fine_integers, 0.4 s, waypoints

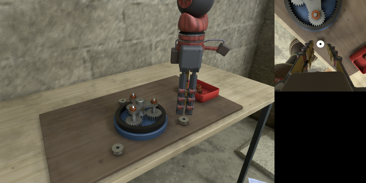R 447 -157 85, 1 0 -100, 32 -95 0, 42. Base. Camera 349 308 367, 43 -78 -46, -88 -47 -3
44748,-15691,8458,-30979,-5024,-91,4161,0,0,0

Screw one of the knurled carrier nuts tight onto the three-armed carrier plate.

44306,-15851,4491,-30746,-6558,-99,4160,-4,-1,-1
